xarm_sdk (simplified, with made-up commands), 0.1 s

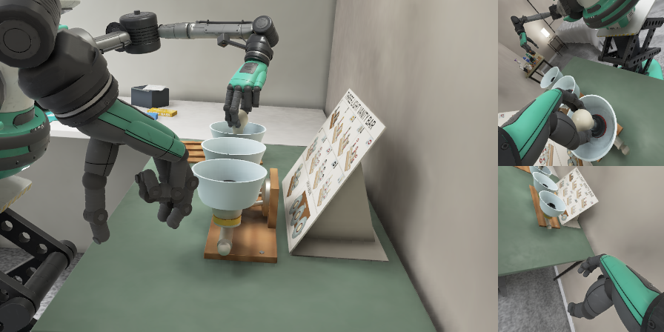R 424 -441 233, 1 -1 -100, 74 67 0, 62, tips 14 8 124, 23 85 125, 6 85 126, -10 40 66, -22 39 60. L 504 279 180, 0 0 -100, 36 93 0, 32, tips 15 -22 124, 24 -69 125, 6 -69 125, -10 -43 56, -22 -42 51. Base. Camera 534 -945 457, 0 95 -30, 100 2 6
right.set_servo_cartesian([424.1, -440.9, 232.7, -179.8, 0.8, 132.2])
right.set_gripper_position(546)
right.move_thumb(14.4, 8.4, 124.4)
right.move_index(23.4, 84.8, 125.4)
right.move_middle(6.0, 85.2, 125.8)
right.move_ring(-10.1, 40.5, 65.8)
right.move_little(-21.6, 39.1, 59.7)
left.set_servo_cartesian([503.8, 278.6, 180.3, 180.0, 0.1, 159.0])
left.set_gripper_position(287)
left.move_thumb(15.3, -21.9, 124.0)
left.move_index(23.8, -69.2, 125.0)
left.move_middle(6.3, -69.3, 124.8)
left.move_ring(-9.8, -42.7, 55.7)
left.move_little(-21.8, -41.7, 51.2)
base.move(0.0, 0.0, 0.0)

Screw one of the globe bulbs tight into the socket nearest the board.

right.set_servo_cartesian([424.0, -441.0, 232.3, -179.8, 0.7, 132.2])
right.set_gripper_position(547)
right.move_thumb(14.5, 8.5, 124.4)
right.move_index(23.4, 85.0, 125.3)
right.move_middle(6.0, 85.4, 125.8)
right.move_ring(-10.2, 40.8, 65.2)
right.move_little(-20.6, 39.4, 59.9)
left.set_servo_cartesian([503.9, 277.6, 178.3, 180.2, -0.4, 131.5])
left.set_gripper_position(156)
left.move_thumb(15.6, -38.2, 120.8)
left.move_index(22.7, -59.9, 123.2)
left.move_middle(6.3, -62.5, 122.8)
left.move_ring(-10.0, -42.3, 55.9)
left.move_little(-21.1, -40.8, 51.9)
